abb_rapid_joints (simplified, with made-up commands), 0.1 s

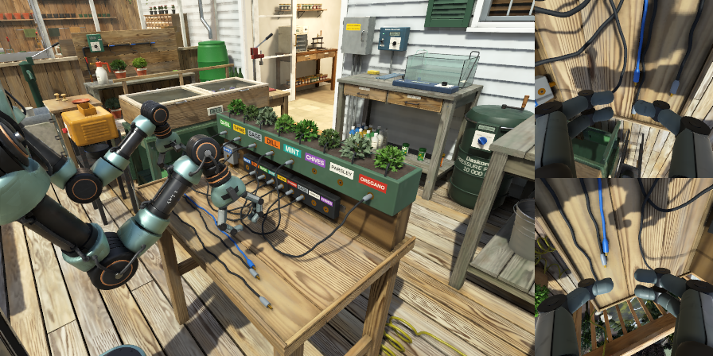R joints 17 -7 116 -25 -113 -5, 513 -273 139, 29 -26 -92, 94 -9 33, 25, tips 0 -21 130, 12 20 130, -12 20 131. L joints 23 -9 105 -18 -113 -6, 550 227 127, 25 13 -96, -97 1 -26, 24, tips 0 22 130, 12 -20 130, -12 -20 130. Torso joints 708. Base. Camera 138 -826 629, 56 69 -47, 77 -64 -3
T_ROB_R: MoveAbsJ [16.9,-7.3,116.3,-24.7,-113.3,-4.9], v10, fine, tool0;
T_ROB_R: g_MoveTo 24.7;
T_ROB_R: Set_thumb [0.0,-21.3,129.8];
T_ROB_R: Set_index [11.5,20.5,130.3];
T_ROB_R: Set_middle [-11.5,20.4,130.6];
T_ROB_L: MoveAbsJ [23.4,-8.8,105.4,-17.6,-113.1,-6.1], v10, fine, tool0;
T_ROB_L: g_MoveTo 24.5;
T_ROB_L: Set_thumb [0.0,21.5,129.8];
T_ROB_L: Set_index [11.5,-19.9,130.2];
T_ROB_L: Set_middle [-11.5,-20.2,130.4];
Set_torso [708.0];
Set_base [0.0,0.0,0.0];

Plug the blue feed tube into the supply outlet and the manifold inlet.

T_ROB_R: MoveAbsJ [17.4,-7.7,109.0,-25.7,-113.1,-2.9], v300, fine, tool0;
T_ROB_R: Set_thumb [0.0,-21.5,129.7];
T_ROB_R: Set_index [11.5,21.1,130.7];
T_ROB_R: Set_middle [-11.5,20.5,130.4];
T_ROB_L: MoveAbsJ [24.5,-9.5,97.9,-20.1,-112.7,-5.2], v300, fine, tool0;
T_ROB_L: g_MoveTo 24.4;
T_ROB_L: Set_thumb [0.0,21.6,129.3];
T_ROB_L: Set_index [11.5,-20.3,130.1];
T_ROB_L: Set_middle [-11.5,-20.6,130.5];
Set_base [0.1,0.1,0.0];
